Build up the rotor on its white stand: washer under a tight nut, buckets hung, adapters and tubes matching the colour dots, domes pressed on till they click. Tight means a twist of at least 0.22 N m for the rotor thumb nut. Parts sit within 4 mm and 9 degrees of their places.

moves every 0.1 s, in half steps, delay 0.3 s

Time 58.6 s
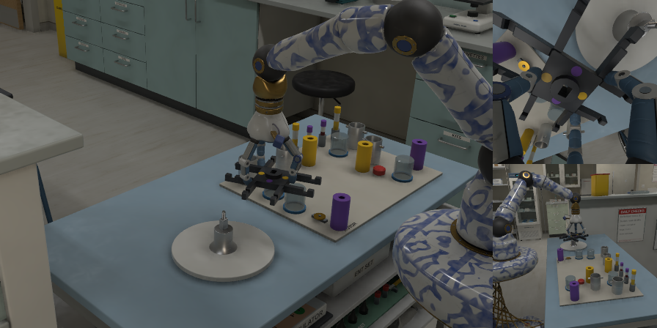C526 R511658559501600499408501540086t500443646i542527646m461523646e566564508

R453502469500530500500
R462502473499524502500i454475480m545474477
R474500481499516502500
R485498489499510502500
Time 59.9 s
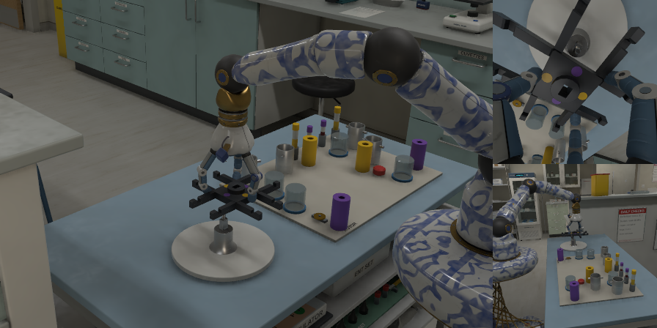C526 R494659548501600499427501569086t500444646i542527646m461524646e559573503

R476512462500496500500
R485508475
R494502488
hold
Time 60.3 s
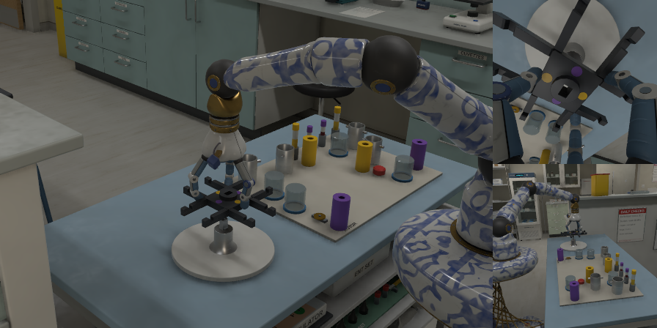C526 R489661540501600500426501567086t500444646i542527646m461524646e557577499

hold
R502496501
hold
hold
hold
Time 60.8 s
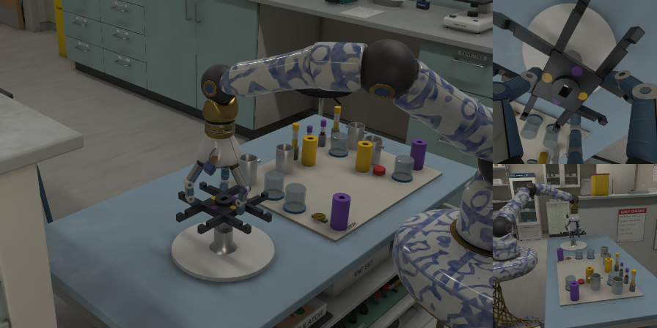C526 R488661539500600500425500566086t500444646i542527646m461524646e557577499

R502496501
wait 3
R501498498t499538492i456476482m546475477
R501500498
R501506498
R503512499
R502514501
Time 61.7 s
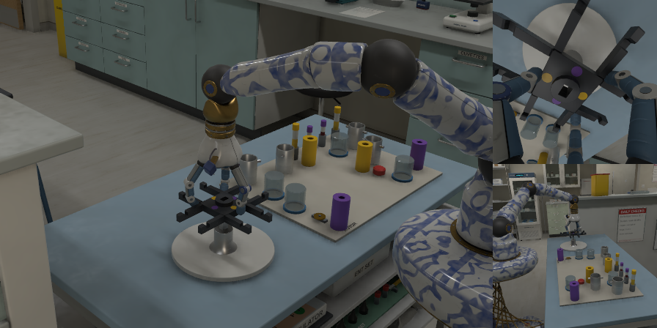C526 R489662539500600500425500566086t500444646i542527646m461524646e557577499

R500512500
R500510500
R502508501t499538492i456478483
R502508501
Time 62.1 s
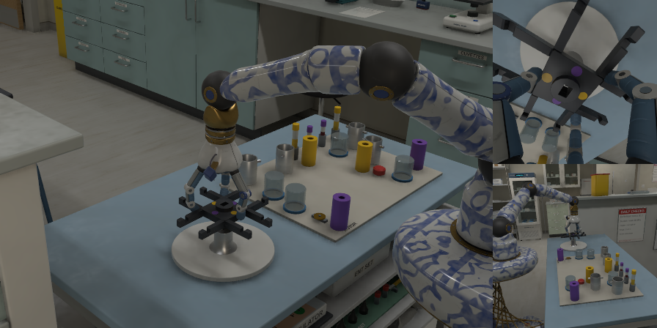C526 R489665539500600500425500566086t500444646i542527646m461524646e556578499

R500508500
R500504500
hold
hold
